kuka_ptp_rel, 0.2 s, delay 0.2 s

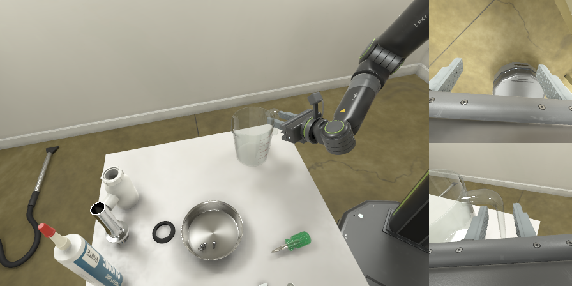R joints -25 21 105 -46 -104 108, 166 -548 97, -32 -88 -34, -94 35 -3, 36. L joints 44 8 53 10 -96 5, 641 234 108, 0 0 -100, 0 -100 0, 110. Torso joints 840. Camera 734 -317 640, -52 -45 -73, -57 81 -9

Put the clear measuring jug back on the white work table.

R: PTP_REL {A1 0.93, A2 -5.77, A3 3.20, A4 -6.70, A5 -1.00, A6 -4.59}
L: PTP_REL {A1 -0.02, A2 -0.01, A3 0.06, A4 -0.01, A5 -0.03, A6 0.01}
